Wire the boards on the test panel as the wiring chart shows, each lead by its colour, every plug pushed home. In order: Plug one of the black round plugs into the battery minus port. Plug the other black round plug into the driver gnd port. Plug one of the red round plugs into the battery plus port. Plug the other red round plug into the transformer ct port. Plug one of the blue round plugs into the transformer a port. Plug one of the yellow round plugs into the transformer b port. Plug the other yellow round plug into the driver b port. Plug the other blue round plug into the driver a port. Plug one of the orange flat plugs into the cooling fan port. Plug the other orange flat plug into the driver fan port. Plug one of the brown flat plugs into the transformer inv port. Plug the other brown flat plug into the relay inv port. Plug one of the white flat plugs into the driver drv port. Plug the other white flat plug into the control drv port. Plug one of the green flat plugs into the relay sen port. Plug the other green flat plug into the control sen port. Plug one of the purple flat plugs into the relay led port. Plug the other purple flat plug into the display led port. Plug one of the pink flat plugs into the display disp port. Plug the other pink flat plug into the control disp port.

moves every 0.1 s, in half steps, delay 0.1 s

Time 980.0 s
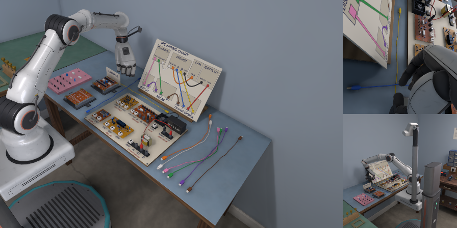C542 R457703564489594531543533416007t524546655i525587656m509562605r486557594l470555584e408609476

R509506542493474475500
R511506542491474474500
R511508542491474474500
R510514541493476475500
R508520538493474475500
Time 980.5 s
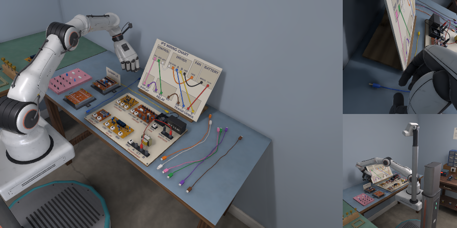C542 R461706576505598521568512428007t524546655i525587656m509562605r486557594l470555584e403620485

R506528529493474475500
R504532520494476477500
R504522507497484484500
hold
hold
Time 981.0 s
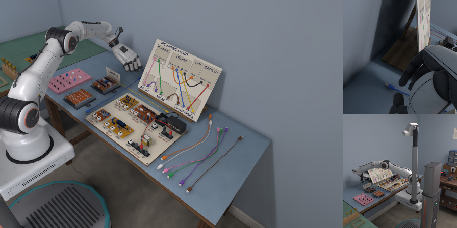C542 R463713583520596517583492444007t524546655i525587656m509562605r486557594l470555584e399627489

hold
hold
R500498497
R502498496
R503498495
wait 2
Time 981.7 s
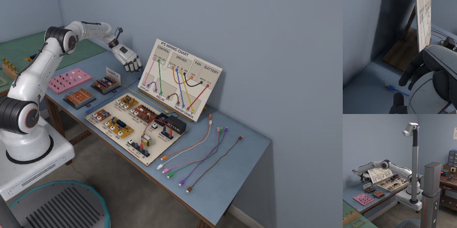C542 R463713583521596517583492444007t524546655i525587656m509562605r486557594l470555584e399626489

hold
R519518492504502505500
R537538485508502509500
R541546484506502511500
R532536489506502508500
R521530491
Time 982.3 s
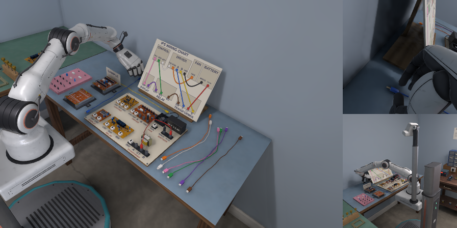C542 R470720581515597521582499443007t524546655i525587656m509562605r486557594l470555584e404627488

R514528491
R505526496
R500522497
R500510497
hold
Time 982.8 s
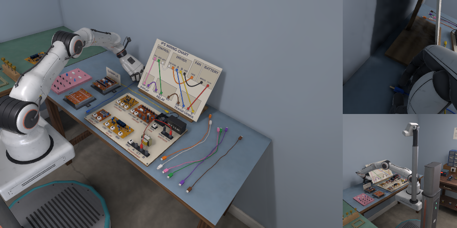C542 R472727581515596522582500443007t524546655i525587656m509562605r486557594l470555584e405630489

hold
R500500497
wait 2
Rt500504500i500495500
hold
R500500497t500504500
Rt500503500i500495500
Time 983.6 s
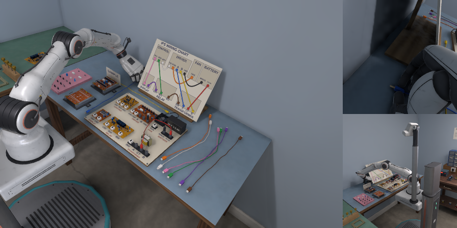C542 R472728580515596522582500442001t524550654i525583656m509562605r486557594l470555584e405630489

R500502497
Rt500503500i501495500
R500500497t500498500i500500501
Rt501502499i501497498m499500499r500500499l500500499
Rt500503499i500496498m500500498r500501497l500501498
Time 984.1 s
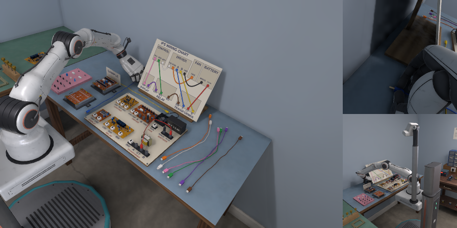C542 R472728580515596522582500442000t524551654i526579657m509562605r486557594l470555584e405630489

Rm500500497
R500500497i500497499m500500497l501500498
Rr500500498
hold
hold
R491494505
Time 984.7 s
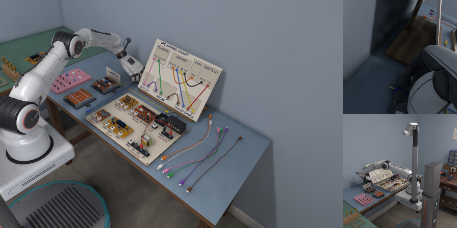C542 R472728580515596522582500442000t524552654i526578656m509562601r486557590l470556581e405630489

R483486511
R476472517
R471458518t501504499i501497499m500500499l500501499
R466438512496496498500i501496498m500500498r500501498
R465424498492492496500t501505498i501495498m500500497r500501497l500501498
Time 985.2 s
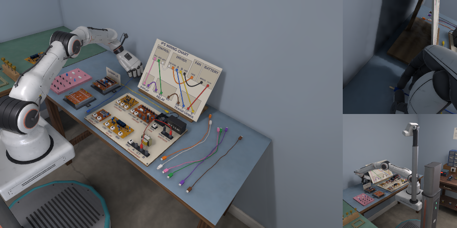C542 R467721584515597521582500443000t525553654i526578656m509562601r486557590l470556581e403630490

R467414473488488495500t501506498i501494498m500500497r500501497l500501498
R472412450484484493500t501506497i501494497m500500497l500500498
R479406445481482492500t501507497i501493497
R481404451480482491500t501508496i501492496
R485400456480482491500t501509496
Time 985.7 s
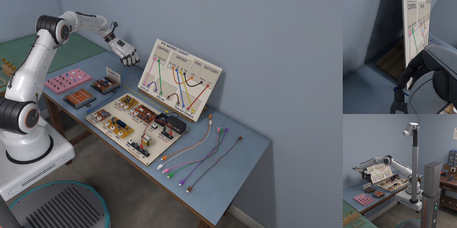C542 R459698575519598511589488456000t525553654i527577657m509562597r486558586l469557578e396612482

R486400460480482491500i502491496
R487402462480482491500t501510495i502491495m500500501
R488404463481484492500t501511495i502490495
R489408465481484492500i501490494
R489414468484486493500
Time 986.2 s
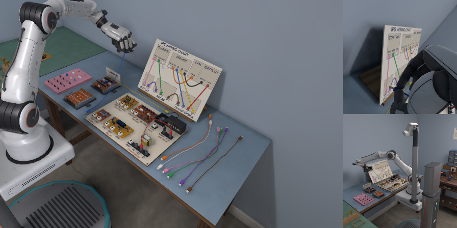C542 R455672564526597498593474475000t525554655i527577657m509562597r486558586l469557578e391597470

R489424470486488493500t501512494i501488493m500501499r499500499
R490428472486488493500
R491434474486488493500t502514493i503487493l501500499
R493442475488490495500
R492446478489490496500
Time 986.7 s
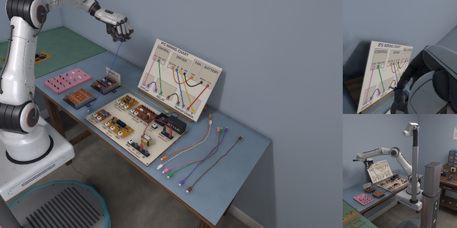C542 R453651556534594489593466492000t525554655i528577657m509563596r485558586l470557577e387587459

R494450479489492496500t502515492i502486491m500500499r500501499l500501499
R495456481492494496500
R496458483492494496500t502516491i500485490m500500498r500501499
R495460481492492496500i498484490r500501499l501500499
R495460484493492495500t502517491m500500497r500501498l501500498
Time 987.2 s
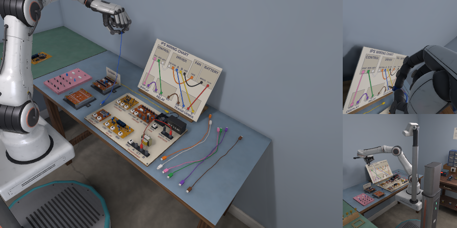C542 R451639551538591484592462502000t525554655i531577657m509563594r486559584l469558576e386583453

R495460484495494497500m500501497r500501497l501501497
R495460484493494498500t504514493i500487492m500501496r500501496l500501497
R495458481492494496500t504512494i500488493m500501497
R493460482492494496500i501488493r500501498l500501499
R493458482492492496500m500500499
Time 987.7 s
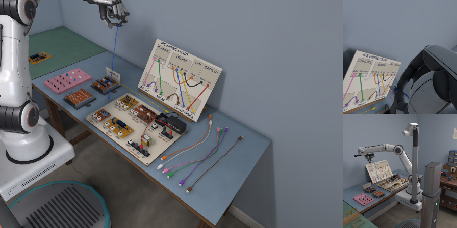C542 R450629548542589481591460509000t524554655i526577657m509564590r486560580l469559573e385581449

R494450479492492496500
R493432472488488495500
R489412465484484493500t504515492i503486492
R486404460484484493500t504518490i504484490
R484402461482482491500t504521488i504481488
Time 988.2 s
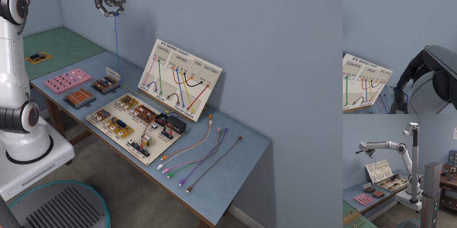C542 R447608540550583475586457527000t525554655i526577657m509564589r486561580l469560572e382577439

R487410465482484491500t505523486i505479486
R490422469486486493500t505524486i505478486
R495454481492492496500i505478485
R500484490t505525485i505477485
Ri505477484
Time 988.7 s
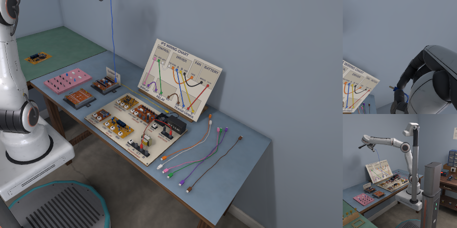C542 R445592534557578473580456540000t525554655i526577657m509564589r486561580l469560572e381574432

Rt504522487i504480487
Rt503518490i503484490m500501498r499501498l500501498
Rt503514493i502488493
Rt503512493l500500499
hold
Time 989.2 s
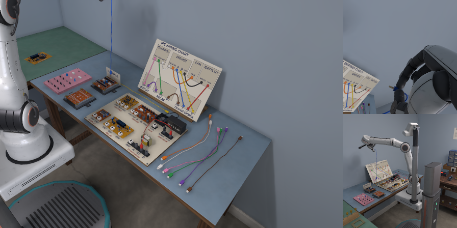C542 R445592534556578472580456540000t525554655i527577657m509565587r485562578l468561571e381574432

Rm500500501l501499501 B498497500
B495491500
B490483500
B486474500
B481466500
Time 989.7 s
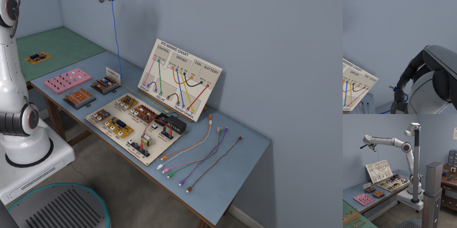C542 R447593529556578472580456540000t524554655i526577657m509565588r485562578l468560571e383574429

Ri502489493m500499501r500500501 B478460500
B475455500
B472450501
B469446501
B468442500
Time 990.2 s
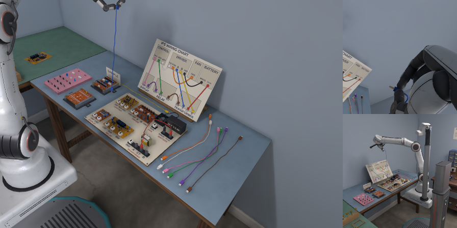C542 R457592503556578472580456540000t525553655i526577657m509564589r485561579l468560572e392574404

B467440500
B466439500
B466440500
B467442500
B469445501
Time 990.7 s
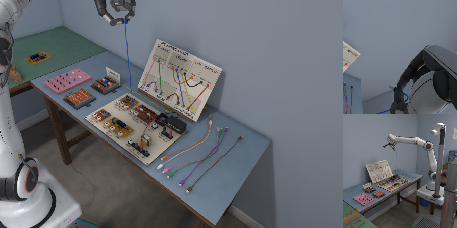C542 R470592468556578472580456540000t525553655i526577657m509564589r485561579l468560572e405574370

B471447501
R502496496 B474453500
B476458500
B480466500
B485473500
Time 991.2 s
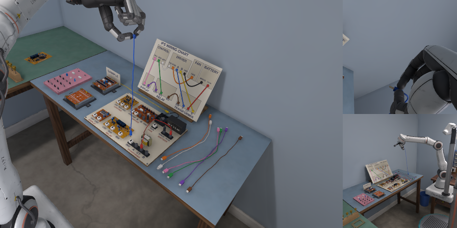C542 R482592438556578473580456540000t525553655i526577657m509564589r485561579l468560572e418574337

B489480500
B494488500
hold
hold
hold
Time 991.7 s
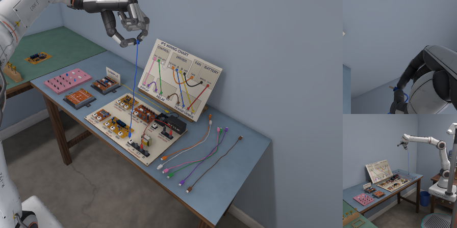C542 R484592432556578473580456540000t525553655i526577657m509564589r485561579l468560572e421574331

hold
hold
hold
hold
hold
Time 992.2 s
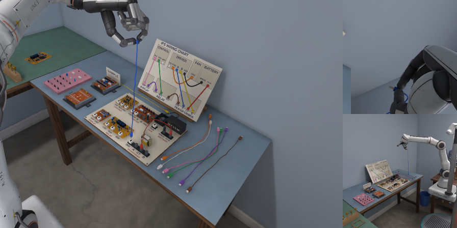C542 R484592433557578473580456540000t525553655i526577657m509564589r485561579l468560572e420574331

R540498496496496498500
R582496493492492496500
R606496491489490496500t502515492i502488493
R607496493489488493500t503517491i503486492
R606496494489486493500t503520489i504483490
